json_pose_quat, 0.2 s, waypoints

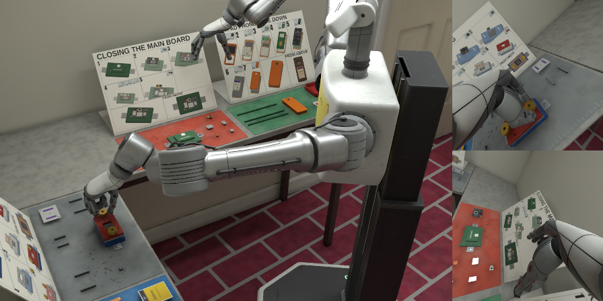R 483 -475 241, 0 0 -100, 100 0 0, 104, tips 9 -10 133, 25 112 135, 7 113 135, -11 113 131. L 725 167 51, 0 -2 -100, -91 -42 1, 12, tips 15 -31 134, 17 -72 134, 7 -47 71, -11 -45 63. Base. Camera 278 1295 1096, 7 -81 -58, -100 -9 1
{"right": {"position": [0.483, -0.475, 0.241], "rotation": [0.001, -0.707, -0.707, 0.000], "gripper": 0.104, "thumb": [0.009, -0.010, 0.133], "index": [0.025, 0.112, 0.135], "middle": [0.007, 0.113, 0.135], "ring": [-0.011, 0.113, 0.131]}, "left": {"position": [0.725, 0.167, 0.051], "rotation": [0.008, 0.842, -0.540, 0.003], "gripper": 0.012, "thumb": [0.015, -0.031, 0.134], "index": [0.017, -0.072, 0.134], "middle": [0.007, -0.047, 0.071], "ring": [-0.011, -0.045, 0.063]}, "base": [0.000, 0.000, 0.000]}

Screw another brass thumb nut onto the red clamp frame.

{"right": {"position": [0.482, -0.474, 0.241]}, "left": {"position": [0.725, 0.168, 0.052], "rotation": [0.001, 0.995, -0.099, -0.001], "gripper": 0.013, "thumb": [0.015, -0.028, 0.135], "index": [0.017, -0.070, 0.136], "middle": [0.006, -0.047, 0.080], "ring": [-0.011, -0.044, 0.072]}}
